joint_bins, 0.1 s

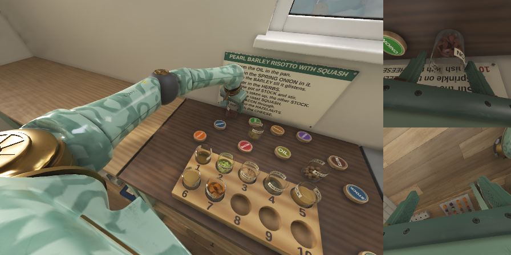R joints 57 115 -128 102 117 -14 -37, 29 -605 729, 0 -1 -100, -1 100 -1, 110. L joints 92 25 -89 44 101 -71 34, 734 264 877, 38 -5 -92, 12 99 0, 72. Torso joints 274. Base. Head 40 45. Camera 155 52 1312, 54 45 -71, 64 -77 0

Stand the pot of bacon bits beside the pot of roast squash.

128 128 128 128 128 128 128 255 128 128 128 128 128 128 128 166 128 128 128 128 128 128
